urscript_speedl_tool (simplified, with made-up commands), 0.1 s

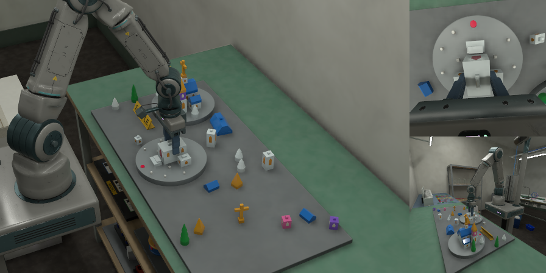R -101 1150 1460, 1 100 0, -45 0 89, 47. Base. Camera 2052, 0 61 79, 100 0 0

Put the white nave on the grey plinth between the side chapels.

speedl(in_tool([0.003, -0.004, 0.030, 0.00, 0.00, 0.00]), a=5)
rq_move(170)
set_base([0.000, 0.000, 0.00])
